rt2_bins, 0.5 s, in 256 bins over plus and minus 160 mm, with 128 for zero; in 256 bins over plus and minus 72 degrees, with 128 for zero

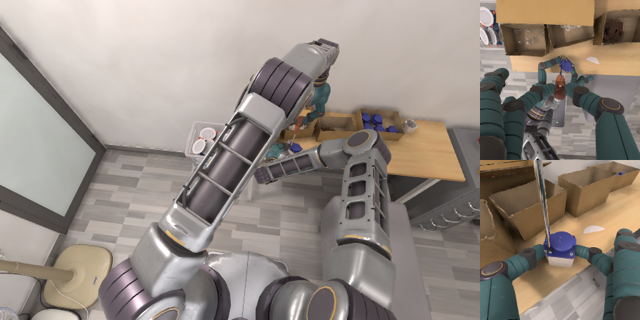R 804 -197 35, 72 -48 -50, -54 -84 3, 57, tips 0 -45 223, 37 135 228, 0 41 224, -37 125 232. L 806 -176 295, 2 2 -100, 3 -100 -2, 19, tips 0 26 231, 37 -124 233, 0 -22 233, -37 -124 232. Camera 46 5 1166, 51 6 -86, 12 -99 0

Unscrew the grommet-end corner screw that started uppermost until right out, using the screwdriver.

0 128 128 128 128 128 128 201 128 128 128 128 128 128 128 128 128 128 128 128 127 127 128 127 128 29 250 128 128 128 128 128 128 128 128 128 128 128 128
